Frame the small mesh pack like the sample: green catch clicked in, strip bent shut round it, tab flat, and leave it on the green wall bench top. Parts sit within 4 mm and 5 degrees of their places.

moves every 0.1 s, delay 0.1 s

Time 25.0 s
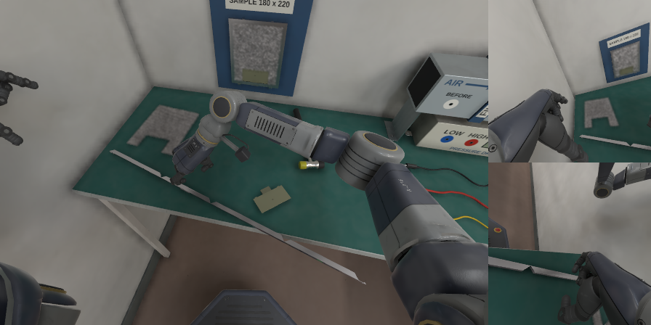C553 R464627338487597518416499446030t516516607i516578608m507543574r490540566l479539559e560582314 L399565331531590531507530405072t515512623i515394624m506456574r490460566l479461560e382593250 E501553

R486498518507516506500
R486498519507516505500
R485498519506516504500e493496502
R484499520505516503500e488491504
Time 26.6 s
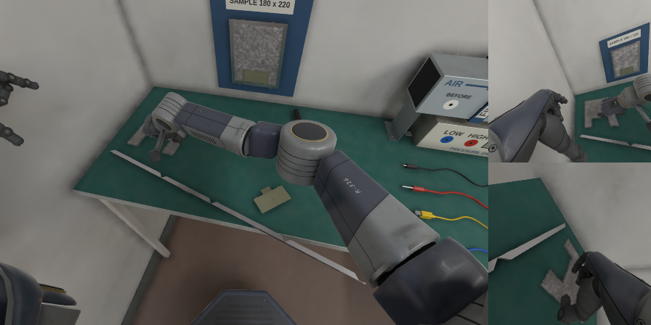C553 R439629373513591540405500530030t516516607i516578608m507543574r490540566l479539560e527573312 L399565331531590531507530405072t515512623i515394624m506456574r490460566l479461560e382593250 E501553

hold
hold
hold
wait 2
R502508498
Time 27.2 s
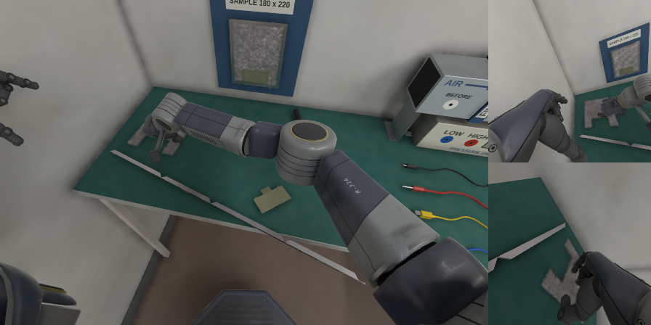C553 R439629373513591541404500530030t516516607i516578608m507543574r490540566l479539560e527573312 L399565331531590531507530405072t515512623i515394624m506456574r490460566l479461560e382593250 E501553

R502517498500501501500
R501520498
R501519498e493506497
R501515498500500500500
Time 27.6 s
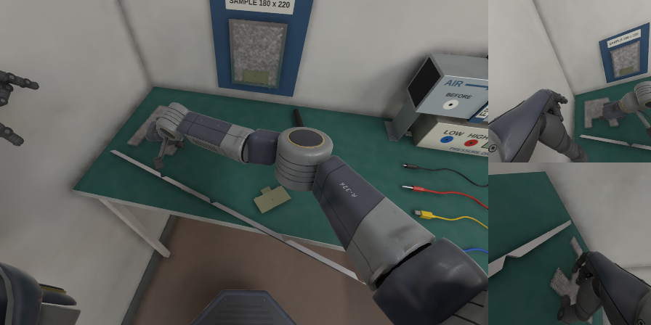C553 R439637373512591540405500531030t516516607i516578608m507543574r490540566l479539560e526576310 L399565331531590531507530405072t515512623i515394624m506456574r490460566l479461560e382593250 E501553

R502512498
R501507498
hold
Rt500505499i500495500
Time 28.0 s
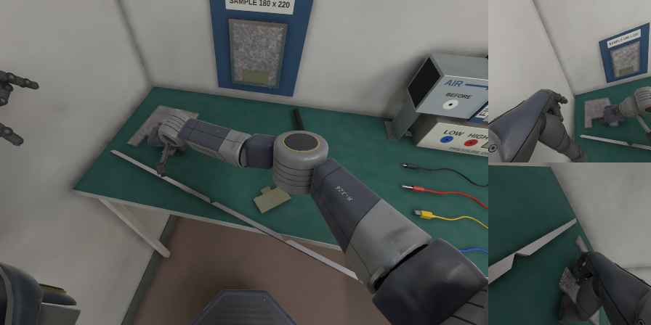C553 R439640373513591540405500531030t516516607i516578608m507543574r490540566l479539560e525578310 L399565331531590531507530405072t515512623i515394624m506456574r490460566l479461560e382593250 E501553

hold
Rt501505500i501495500
Rt501503500i501495500
Ri501495500
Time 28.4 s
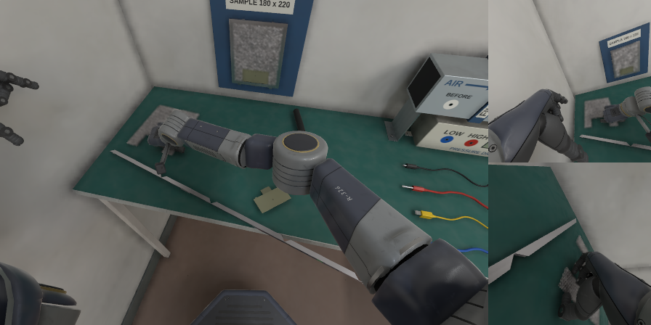C553 R439640373512591540405499531023t516521606i516574607m507543574r490540566l479539560e525578310 L399565331531590531507530405072t515512623i515394624m506456574r490460566l479461560e382593250 E501553

Rt500499500i500499500
Rt500502499i501497499m500500499r500500499l500500499
Rt500506499i501494498m500500497r500500497l501500497
Ri501493498
Rt501507498i501492498m500500497r500500497l501501497
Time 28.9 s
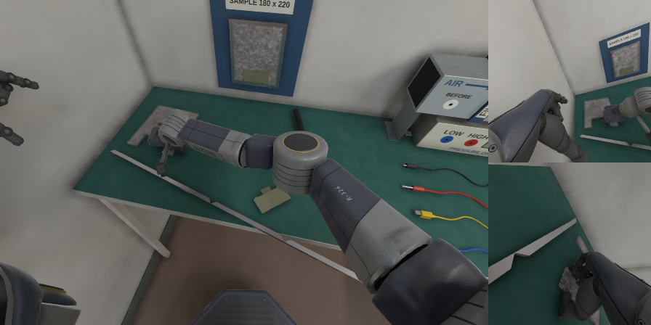C553 R439640373512591540405499531022t516521606i517572607m507543572r490540564l479539558e525578310 L399565331531590531507530405072t515512623i515394624m506456574r490460566l479461560e382593250 E501553

Rt501508498m500500497r500500497
Rm500500497r500500497l500500498
Rm500500497r500500497l500500498
R507500495500501500500
R515500488500502500500m500500497r500501497l500501498
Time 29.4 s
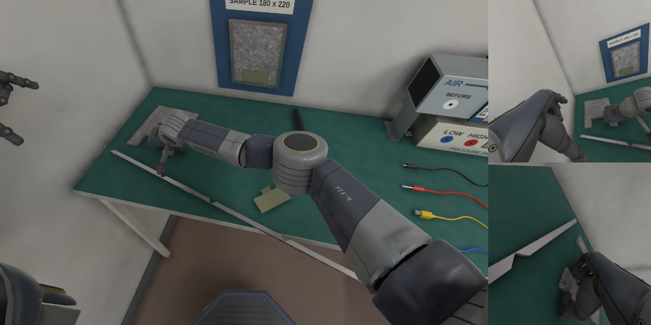C553 R439640373513591540405500531022t516521606i517572607m507543567r490540559l479540554e527578310 L399565331531590531507530405072t515512623i515394624m506456574r490460566l479461560e382593250 E501553

R523500481500503500500
R529500476500504500500
R532500474500504500500m500501498r499501499l500501498
R532500473499504500500e535502505
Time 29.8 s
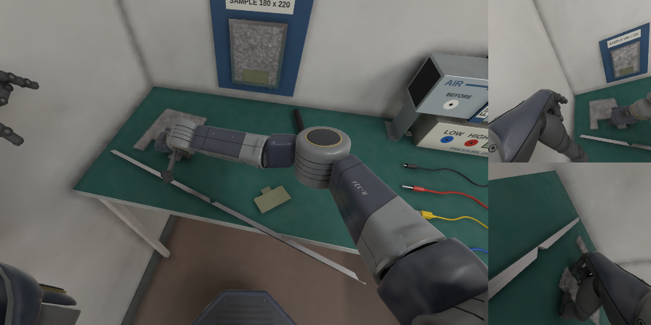C553 R447640366514591540406499534021t516521606i517572607m507543565r491541557l479541552e539579314 L399565331531590531507530405072t515512623i515394624m506456574r490460566l479461560e382593250 E501553

R532500474499504499500e532500503
R532500474500504499500m500501499r500502499
R531500474500505500500
R531500474500505500500
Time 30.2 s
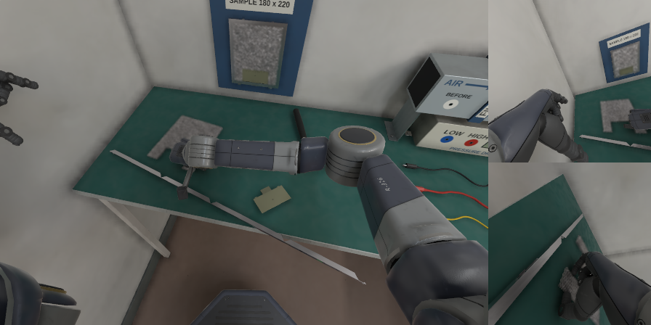C553 R463640353516591539409499541022t516521606i517572607m507545563r490543556l478542551e557581314 L399565331531590531507530405072t515512623i515394624m506456574r490460566l479461560e382593250 E501553

R532500474500504499500
R531500474500504499500e526504495
R527500477499504500500e522502495
R521500483
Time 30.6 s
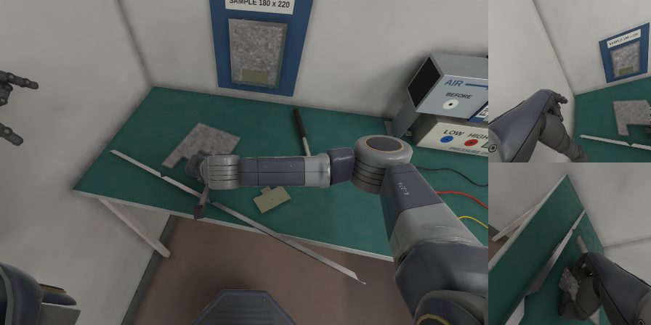C553 R476640342519591538411499546022t516521606i517572607m507545562r490543556l478542551e569583312 L399565331531590531507530405072t515512623i515394624m506456574r490460566l479461560e382593250 E501553

R514500489500501499500
R506500495500501499500t501505499i501494499
Rt501504499i501495499
Rt500503499i500496499m500500501r500500501l500500501
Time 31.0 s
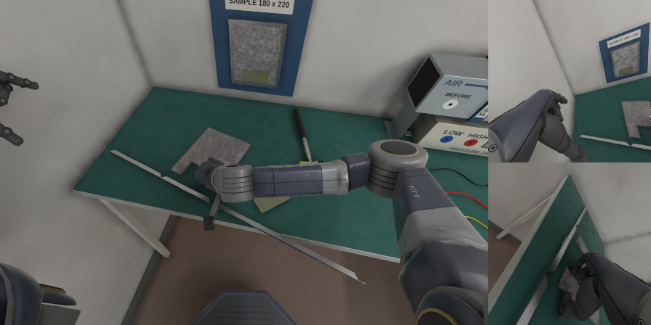C553 R480640338520591537412500548022t517521606i517572607m507545562r490543556l478542551e572584311 L399565331531590531507530405072t515512623i515394624m506456574r490460566l479461560e382593250 E501553

R501500499t500504499
Rt500502500i500498500 L507501500501501501500t500492502i500508502
R501499500t501500500i500499500m500500499r500500499l500500499 L517505502503503503500t500488502i500511502
Rt500498500i500501500m500500499 L528510505506506505500t500489501i500512501
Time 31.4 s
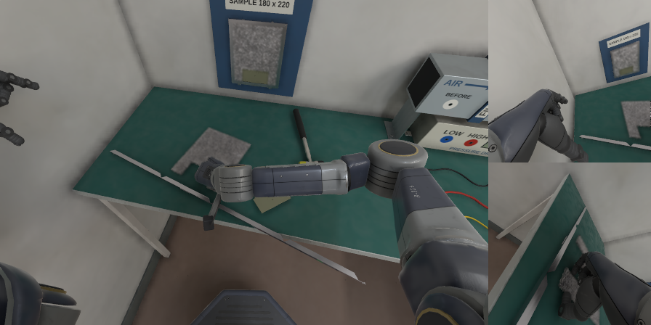C553 R481640338520591537412500548023t516521607i517572607m507545563r490543557l478542551e572584311 L401566332530590532506531405065t515508624i515400625m506456574r490460566l479461560e383595251 E501553

R501499499t499497500i500503500 L538514507508508508500t500491498i500511494
R501496499t499496500i500504500 L544517509510509509500t500491493i500510490
R501491499t499495501i499505501m500499503r500499502l501499502 L546518509510510509500t500489487i501512483e519525504
R506487500499501502500t501505500i500495500m500498512r500497510l501497509 L547518509510510509500t501489484i501511487e520523503
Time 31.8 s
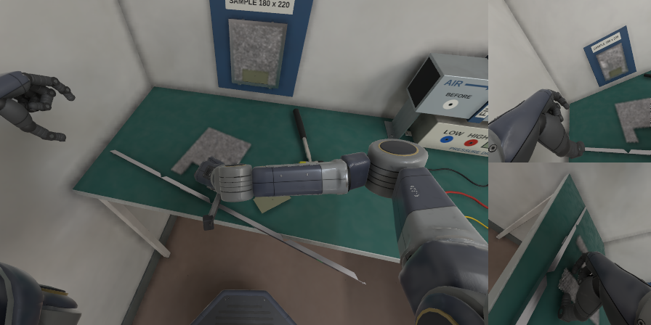C553 R481640338520591537412500548027t516518607i517575608m507545562r490543556l478542550e572584311 L415572335525589538492541409045t515495623i515415620m506456574r490460566l479461560e389603252 E501553

R515483501497504504500i500495500 L547518509511510509500t501488488i501509493e523524504
R525480503496506507500t501503499i501494499 L547518508511510509500t500495494i500502498e525524504
R534477504496507510500t500502500 L547518508510510509500t500497498i500502500e525522503
R540479504497508513500i500498500r500500501 L547518509510510509500i500502500
